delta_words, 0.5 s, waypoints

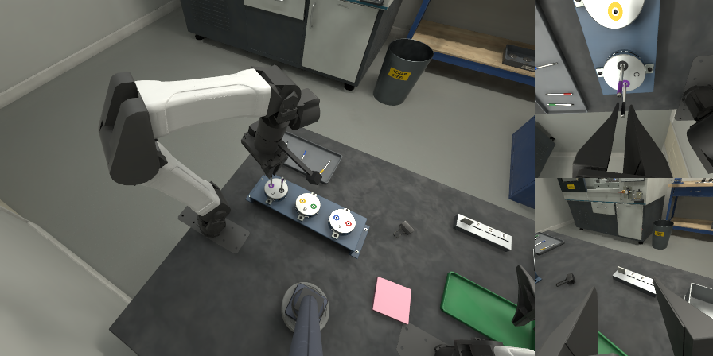R 542 506 125, -5 27 96, 99 -14 9, 75. L 10 520 363, -18 97 19, -75 -1 -66, 14. Camera 633, 0 83 56, 100 0 0

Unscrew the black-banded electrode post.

R right 0 L down 1 away 1 cw 55
